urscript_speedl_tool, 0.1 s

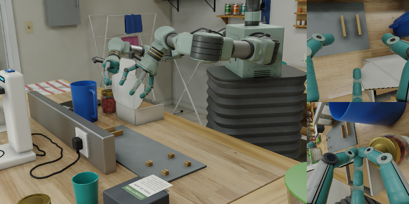R -217 351 1580, -10 57 -81, 27 80 53, 0, tips 0 -7 147, 7 4 147, -6 4 147. L -92 330 1329, -57 81 -12, -74 -45 50, 91, tips 0 54 147, 46 -27 147, -45 -28 147. Base. Camera 508, -1 28 96, 100 3 0

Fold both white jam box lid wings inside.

speedl(in_tool([-0.068, 0.041, -0.015, 0.00, 0.00, 0.00]), a=5) # right
rq_move(255) # right
set_thumb([0.000, 0.000, 0.000]) # right
set_index([0.000, 0.000, 0.000]) # right
set_middle([-0.001, 0.010, -0.003]) # right
speedl(in_tool([-0.083, -0.001, -0.016, 0.01, -0.08, 0.03]), a=5) # left
rq_move(90) # left
set_thumb([0.000, 0.000, 0.000]) # left
set_index([0.000, 0.000, 0.000]) # left
set_middle([0.000, 0.000, 0.000]) # left
set_base([0.000, 0.000, 0.00])
